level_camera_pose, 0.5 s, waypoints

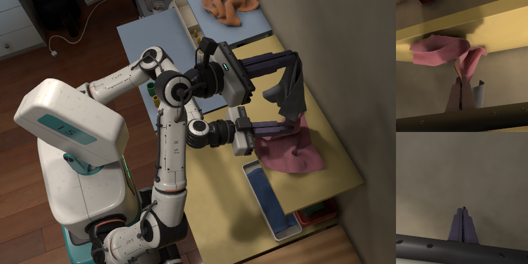R 124 737 556, 89 24 40, 41 0 -91, 2. L 159 1068 568, 95 25 17, -17 1 98, 2. Base. Camera 1515, -8 88 47, 100 9 0
R531684389589524540541500409002 L540767392595525517483501598002 B500500500

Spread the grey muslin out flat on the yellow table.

R531682389589521540541500409000 L540761392595528517483500598000
